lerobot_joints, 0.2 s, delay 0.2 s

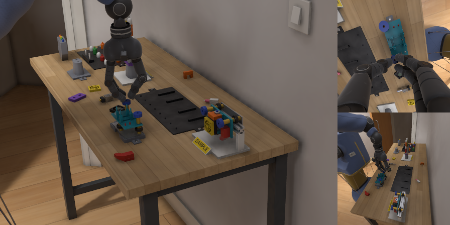R joints 139 31 -121 121 -66 33 5, 620 -123 105, 0 0 -100, -99 15 0, 4, tips 0 -14 177, 15 13 178, -15 13 178. Torso joints 404. Base. Camera 450 -1667 759, 17 89 -42, 98 -21 -5
{"j1.pos": 139.0, "j2.pos": 30.9, "j3.pos": -120.8, "j4.pos": 121.3, "j5.pos": -66.2, "j6.pos": 33.3, "j7.pos": 4.6, "grip.pos": 3, "thumb_x.pos": 0.0, "thumb_y.pos": -13.9, "thumb_z.pos": 177.0, "index_x.pos": 15.2, "index_y.pos": 12.5, "index_z.pos": 178.2, "middle_x.pos": -15.2, "middle_y.pos": 12.7, "middle_z.pos": 178.5, "t1.pos": 404.1, "forward.pos": 0.0, "left.pos": 0.0, "turn_left.pos": 0.0}

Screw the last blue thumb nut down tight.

{"j1.pos": 139.6, "j2.pos": 30.4, "j3.pos": -122.2, "j4.pos": 121.8, "j5.pos": -64.3, "j6.pos": 32.7, "j7.pos": -19.4, "grip.pos": 3, "thumb_x.pos": 0.0, "thumb_y.pos": -13.8, "thumb_z.pos": 177.0, "index_x.pos": 15.2, "index_y.pos": 12.9, "index_z.pos": 178.8, "middle_x.pos": -15.2, "middle_y.pos": 12.3, "middle_z.pos": 178.3, "t1.pos": 403.4, "forward.pos": -0.1, "left.pos": 0.2, "turn_left.pos": 0.0}
